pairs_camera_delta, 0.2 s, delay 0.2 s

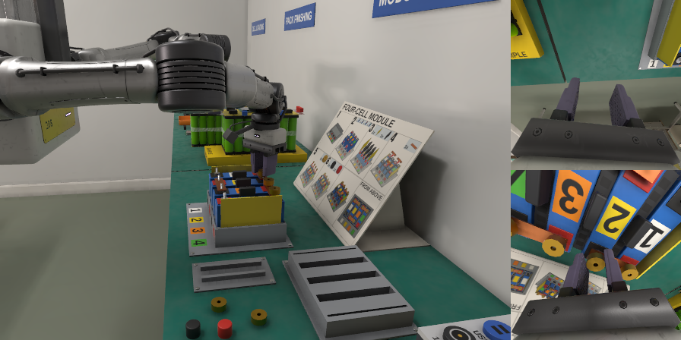R 20 -4 903, -3 95 31, -74 -23 64, 26. L -119 -184 1095, -2 95 32, -6 32 -95, 46. Base. Camera 1164, 2 -95 -32

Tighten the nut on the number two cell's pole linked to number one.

R: position x=+0 y=+0 z=+0 rotation rx=-0.2 ry=+11.9 rz=+4.0 grip=-12 | L: position x=+0 y=+0 z=+0
